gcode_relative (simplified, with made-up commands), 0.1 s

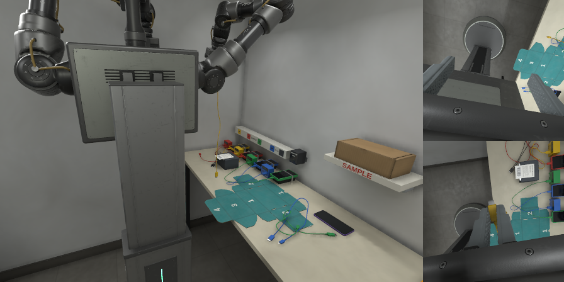R 347 -410 625, 32 3 -95, 10 -99 0, 11. L 259 -58 640, 0 0 -100, 0 -100 0, 110. Base. Camera -720 89 653, 86 -40 -32, -42 -91 3

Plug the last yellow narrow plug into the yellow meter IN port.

T1 G91 G1 X0.0 Y0.0 Z0.0 A0.0 B0.0 C0.0 S0.0
M100 (base) 31.9 0.0 0.0
